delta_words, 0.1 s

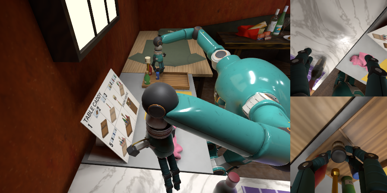R 73 656 1177, -1 100 -5, 70 -3 -72, 23, tips 0 -22 145, 12 22 146, -12 13 146. L 21 444 262, 0 100 1, -44 -1 90, 126, tips 0 75 145, 12 -74 147, -12 -74 147. Base. Camera 711, -2 61 79, 100 4 0

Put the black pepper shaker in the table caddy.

R down 1 close 15t500510497i500491497m500493498 L right 0 B500500500
